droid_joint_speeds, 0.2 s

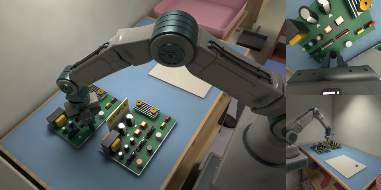R joints -23 50 -4 77 4 53 51, 636 219 58, 0 0 -100, -55 -84 0, 20. Torso joints 458. Base. Camera 164 503 774, 39 -52 -76, -84 -54 -6

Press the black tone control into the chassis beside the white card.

[0.01, 0.05, 0.00, -0.01, 0.00, -0.05, -0.01, 1.00, 0.000, 0.000, 0.000, 0.00]
